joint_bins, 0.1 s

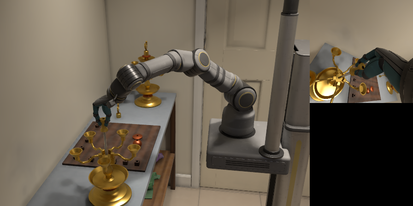R joints -26 46 42 53 -69 85 85, 523 332 307, 6 -2 -100, 91 -42 6, 8, tips 11 26 104, 20 44 105, 8 47 105. Torso joints 491. Base. Camera 146 1336 857, 17 -89 -42, -98 -18 -2

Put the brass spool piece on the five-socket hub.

137 119 129 149 128 109 145 0 129 127 129 128 128 128 128 129 129 128 128 128 128
